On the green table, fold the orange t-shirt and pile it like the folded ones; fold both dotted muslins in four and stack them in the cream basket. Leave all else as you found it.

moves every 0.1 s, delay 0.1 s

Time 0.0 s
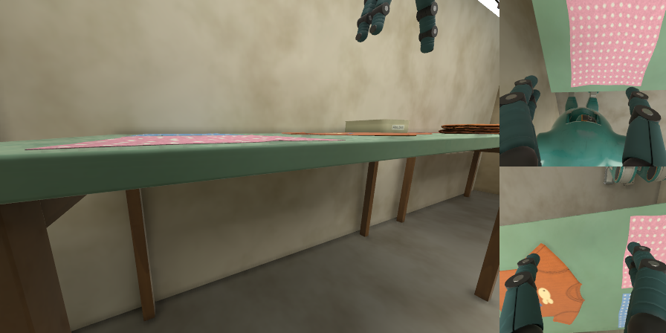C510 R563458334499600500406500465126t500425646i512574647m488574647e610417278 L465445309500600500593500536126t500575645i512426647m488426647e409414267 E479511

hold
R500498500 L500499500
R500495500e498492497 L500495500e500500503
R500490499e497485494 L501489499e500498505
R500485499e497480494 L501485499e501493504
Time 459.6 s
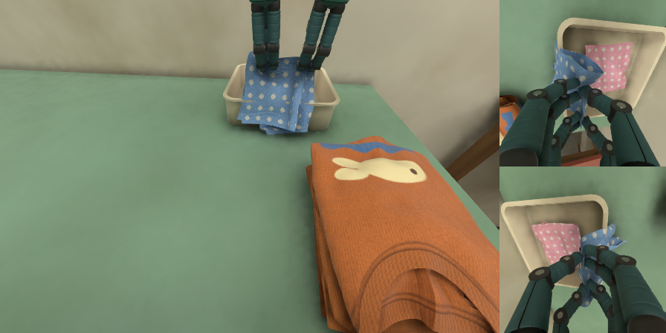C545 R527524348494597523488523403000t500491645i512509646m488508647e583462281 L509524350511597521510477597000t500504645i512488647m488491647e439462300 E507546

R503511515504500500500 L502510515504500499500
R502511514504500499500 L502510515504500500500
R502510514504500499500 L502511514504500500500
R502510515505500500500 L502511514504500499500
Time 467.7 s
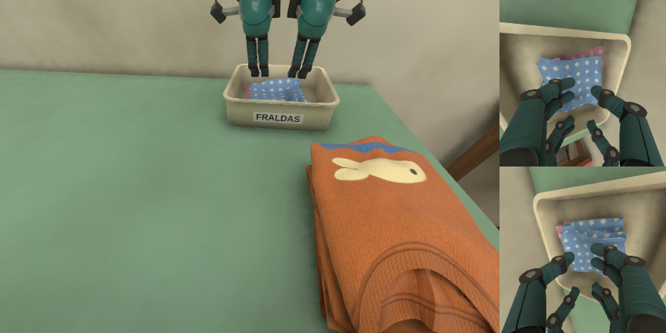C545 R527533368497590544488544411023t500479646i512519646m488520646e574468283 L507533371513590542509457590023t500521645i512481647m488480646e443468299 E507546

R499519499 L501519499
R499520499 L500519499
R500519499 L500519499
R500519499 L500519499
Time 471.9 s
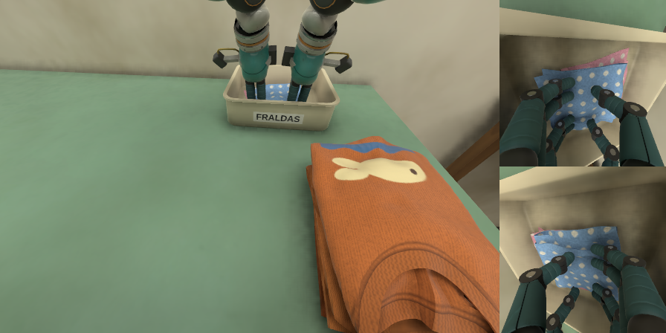C545 R527549362497590544488544411024t500479646i512520647m488520646e575477281 L506549365513590542509457590024t500521645i512480647m488479647e441477298 E507546

R500483501i500499500 L501483501501500499500i500499500m500501500
R501483502501500500500 L501483502502500499500i500502499m500502499
R501486503502500500500 L500486504
R500490505503500500500 L501489505502500500500
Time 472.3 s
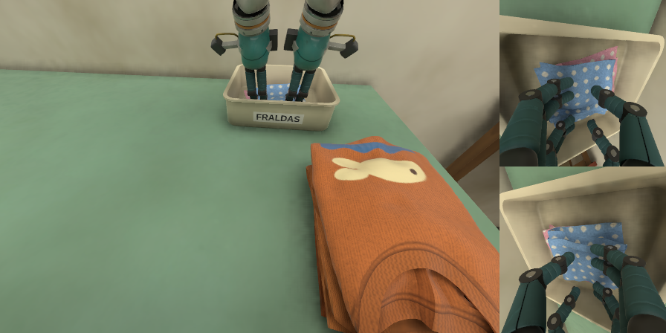C545 R527542363497589545488545411023t500479646i512519647m488520646e577473282 L506542365514589544509455589024t500521645i512479647m488480647e439472299 E507546

R500494507504500500500 L501494507504500500500
R501498511505500499500 L501499510505500499500i500501500
R502499515507500499500 L502499515507499499500
R502500518508500499500 L503500518508499499500
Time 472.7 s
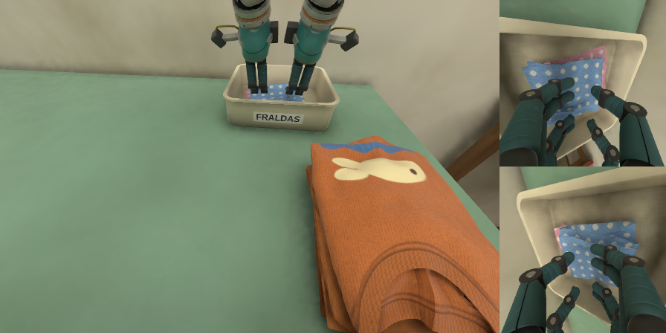C545 R527540367498586551488551415023t500479646i512519647m488520646e577472282 L507540369514586549508450586024t500521645i512480647m488480646e439471299 E507546

R503500520509501499500 L504500520509500499500
R503500521510501499500 L503500520510500499500
R503500520509500499500 L503500519509500499500
R502501516508500499500 L502500517508500499500
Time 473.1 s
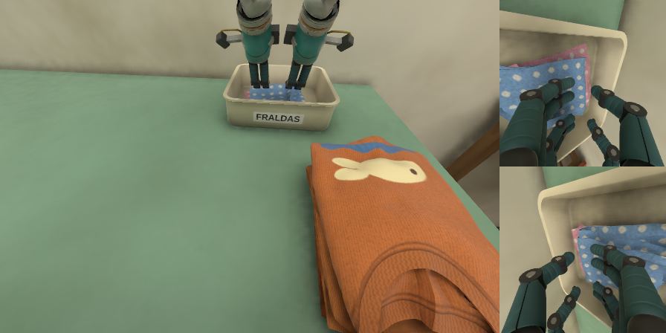C545 R528539376499578562488562422023t500479646i512519647m488520646e574474282 L508539378515578560507438578023t500521645i512480647m488480646e443473298 E507546

R502501513506500499500 L503501513507500499500
R502505509505500500500 L502505510505499499500
R502509507504500500500 L501510507503500499500
R502515505 L501514505502500499500
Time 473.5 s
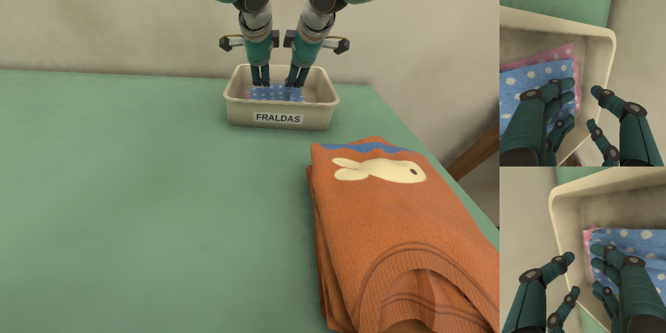C545 R530541382500572569489569428023t500479646i512519647m488520646e571477282 L509541384516572567506432573023t500521645i512480647m488480646e447477297 E507546

R500516504502500500500 L501516504502500500500
R500514502 L501514502
R501510501 L500510501501500500500
R500505501i500501500 L500505500
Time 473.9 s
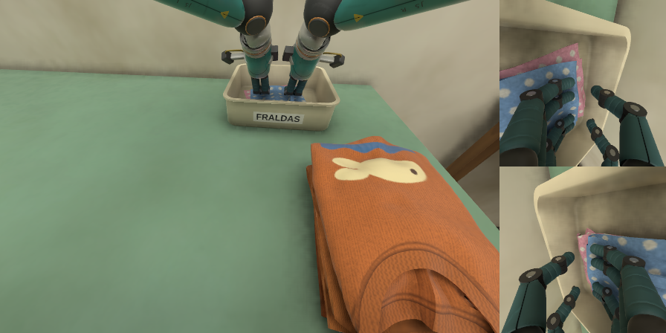C545 R530547383500571570489570430023t500479646i512519647m488520646e568481282 L509547385516571569506430571023t500521645i512481647m488480646e449481296 E507546

Ri500501500
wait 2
Ri500501500
hold
Lm500500501
R500499500t500494499i500508500m500506500 L500499500t500506500i500494500m500493501
R500495499t500486500i500519500m500514501 L500495500t500514500i500485500m500483500
R500489499499500500500t500479500i500529499m500521501 L500489500499500500500t500522500i500478500m500472499
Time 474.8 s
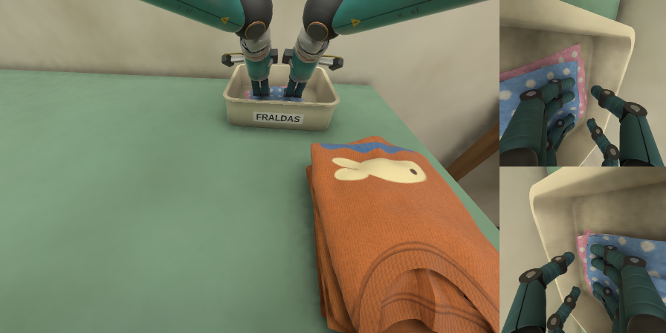C545 R530547383500571570489570429026t500478646i512520646m488521646e567482282 L509547385516571569506430571025t500522645i512480647m488479647e449481296 E507546

R500483498498500500500t500483500i500529498m500518500 L500483498498500500500i500482500m500481499
R499479496497500500500i500517499 L499479496497500500500m500491500
R500479495496500500500i500501500 L498478495496500501500m500499500
R500479494496500501500t500498500i500494501 L499480494496500501500
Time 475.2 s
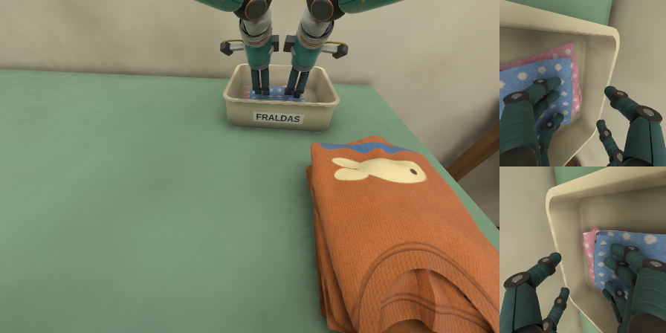C545 R530540381500573568489568427072t500457646i512551645m488542647e571476282 L509539384516573566506432573069t500543645i512459647m488456647e446475298 E507546

R501482493496500501500i500493501 L498482493496500501500i500499500
R501482492495500500500 L497482492495500501500
R501482490494500500500 L496482491494500500500
R501483488493500501500e508483500 L495483489493501500500
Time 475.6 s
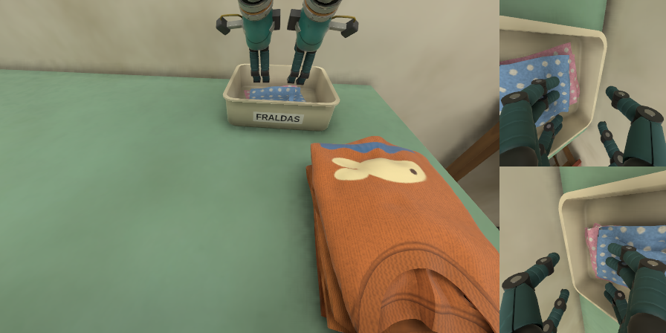C545 R530532379500577564488563423070t500456646i512544646m488543647e574471283 L508532381515577562506437577069t500544645i512458647m488457647e443471299 E507546

R502484486493500501500 L494484487493501501500
R503484484492500501500 L493484486493500502500
R503485483492500501500 L492485485492500501500
R504486482491499501500 L491486484491500501500e490485500
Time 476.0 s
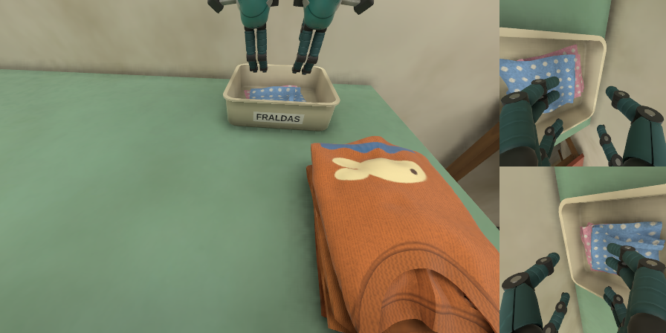C545 R531524371498584554488553416070t500456646i512543647m488543647e579463282 L505524374514584553508446584070t500544645i512458647m488457647e437464299 E507546

R503487481490499501500 L490487482490500501500
R504488481491500501500 L491488482490501501500
R503493484493500501500 L493492486492501501500
R502495490495500500500 L496495491495500501500
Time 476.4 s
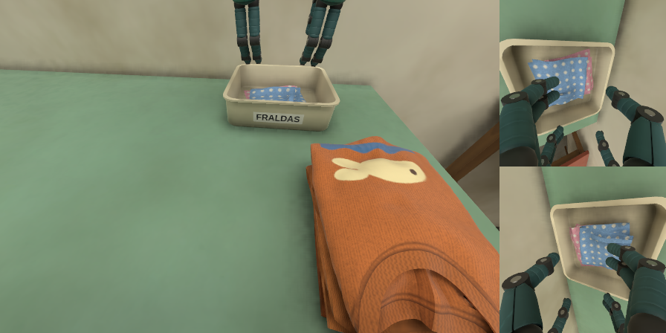C545 R532520364497590544488543411070t500456646i512543647m488543647e582460281 L502520367514590542509457590070t500544645i512458647m488457647e434460299 E507546

R501498496497500500500 L498498496
hold
hold
hold
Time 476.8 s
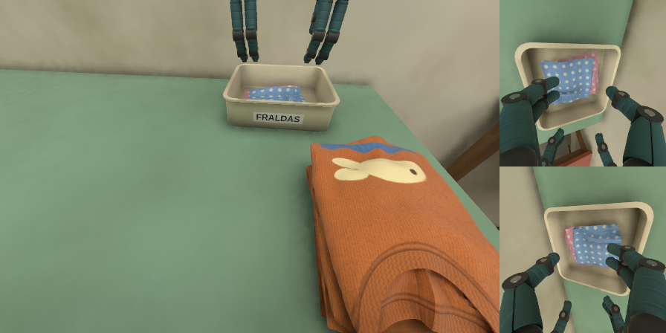C545 R533518361496592539488539409070t500456646i512543647m488543647e583459281 L501518365513592538509461592070t500544645i512458647m488457647e433459299 E507546

R500497498t500494500i500506500m500506500 L497497499t500506500i500494500m500495500
R499494495t500485500i500514500m500514500 L492494497499500501500t500514500i500485500m500486500
R499490492499500499500t500477500i500521500m500521500 L488490494t500523500i500478500m500479500
R499488490498500499500t500475500i500521501m500521501 L485488491499500501500t500525500i500475500m500475500
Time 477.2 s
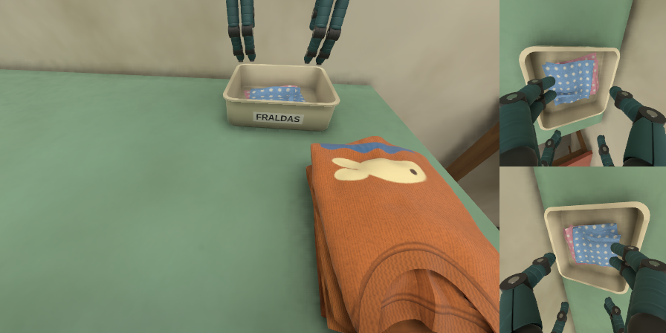C545 R532516359497592539488538408097t500442646i512556647m488556647e584457280 L498516363512592537509462592096t500557646i512444647m488444647e430457299 E507546

R499486488498500500500t500482499 L482486489498500501500t500518500
R499486485497501500500t500492499i500510499m500510499 L481486488497500501500t500508500i500491499
R500485484497501499500 L481486487t500503500m500497500
R501485483498500499500 L481486486498500501500m500499500
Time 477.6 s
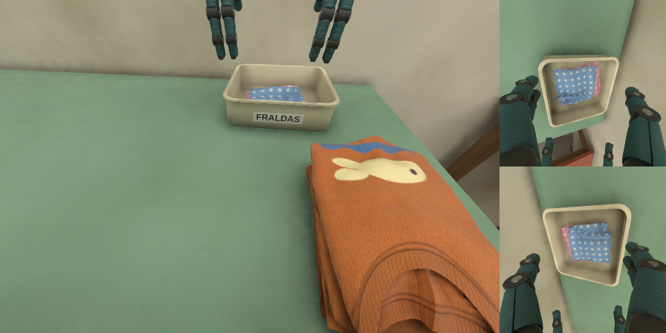C545 R532511354497593536487536407126t500425646i512572647m488571647e586455279 L491511359511593535510464593126t500575646i512427647m488426647e423454298 E507546

R502487482497500499500m500502500 L482486485497500502500
R503487482 L483486484497500502500
R503488482497500499500 L484487484497500502500
R504488481497500499500 L484488484
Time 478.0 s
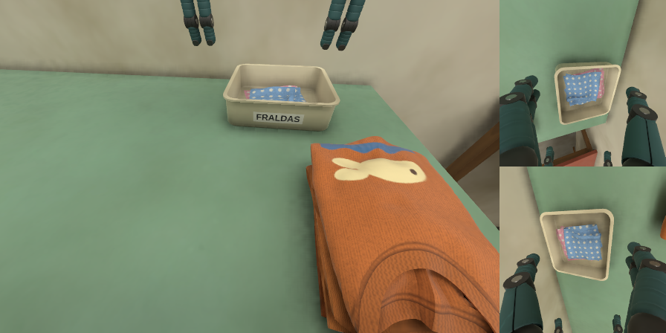C545 R533505346499594533488533406126t500425645i512574646m488574647e590450278 L483504352509594532511468594126t500576646i512426647m488426647e415450295 E507546

R505489480497500500500 L486490483498500501500
R506490480497500500500 L486490482497500502500
R507491479497500499500 L487490482497500502500
R507491478497500499500 L487491481497500501500
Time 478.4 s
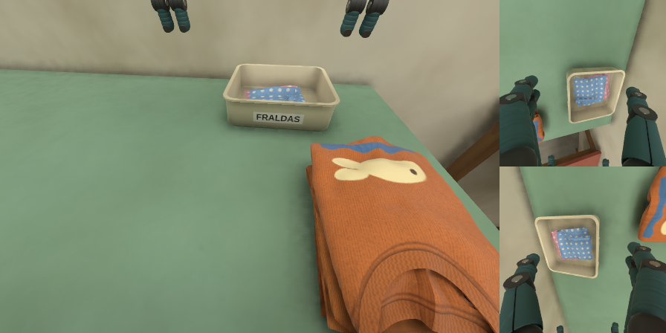C545 R536499336500596529488529405126t500425645i512574646m488574647e596446274 L476499343507596528511471595126t500576646i512426647m488426647e407445291 E507546

R508491478496501499500 L488491480497500501500
R509491477496500499500 L489491479497500502500
R510492476497500499500 L491492479497500502500
R510493476497500499500 L491493479497500502500
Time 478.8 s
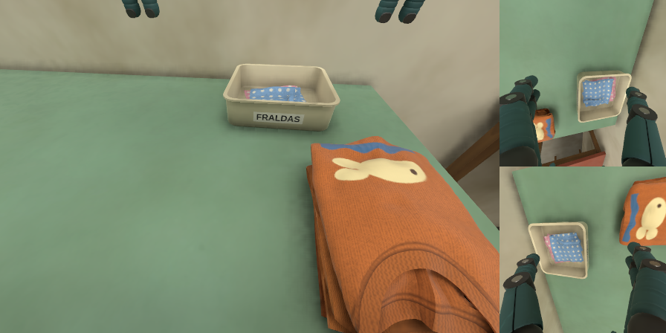C545 R539496327501597525489525404126t500425645i512574646m488574647e600444271 L471496335505597525512475596126t500576646i512426647m488426647e402443289 E507546

R510494477496500499500 L492494480497500501500
R509496480 L493495482497500501500
R507497485498500500500 L496497486497500501500
R506498489498500500500 L497498490
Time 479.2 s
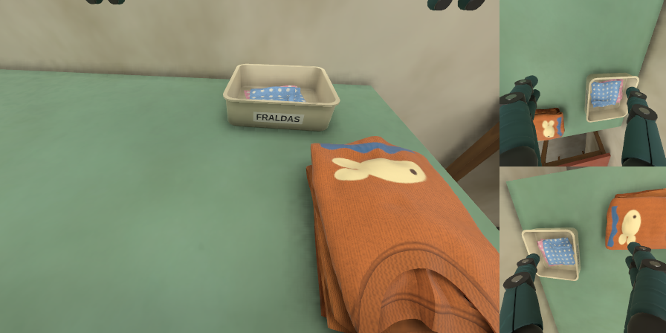C545 R544494317502598521489521403126t500425645i512574646m488574647e607442266 L468493326503598520512479597126t500576646i512426647m488426647e398441285 E507546

hold
L500500498
hold
R500500500 L500500500
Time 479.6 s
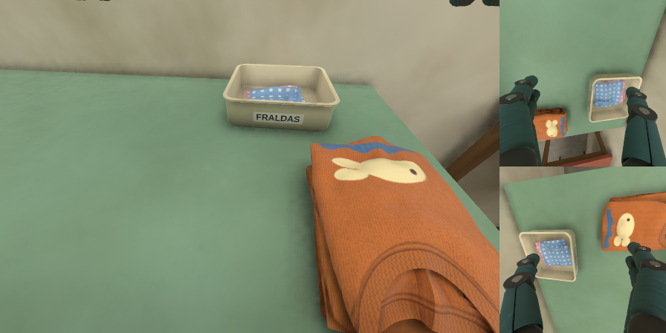C545 R545493315502598520489520403126t500425645i512574646m488574647e607441265 L468493325503598520512480597126t500576646i512426647m488426647e397441285 E507546

hold
hold
hold
hold
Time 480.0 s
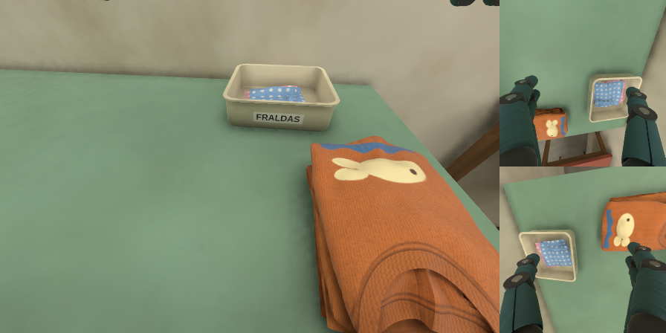C545 R545493315502598520489520403126t500425645i512574646m488574647e607441265 L468493325503598520512480597126t500576646i512426647m488426647e397441285 E507546

hold
hold
hold
hold
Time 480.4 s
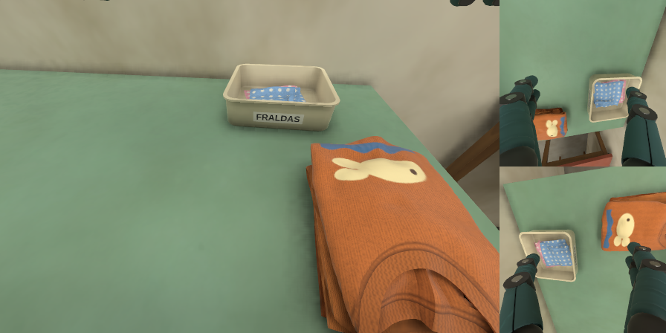C545 R545493315502598520489520403126t500425645i512574646m488574647e607441265 L468493325503598520512480597126t500576646i512426647m488426647e397441285 E507546

done
